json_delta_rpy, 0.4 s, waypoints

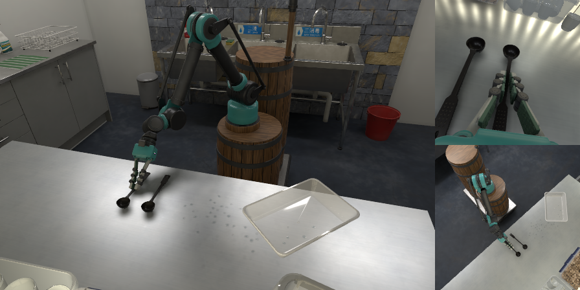R 916 -301 25, 83 4 -56, 4 -100 0, 9. Camera 1651 273 770, -80 -26 -55, -29 96 -3

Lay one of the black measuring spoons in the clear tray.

{"arm": {"position": {"x": 0.7, "y": 8.0, "z": 31.4}, "rotation": {"roll": -0.1, "pitch": 0.4, "yaw": 0.1}, "grip": 0.05}}
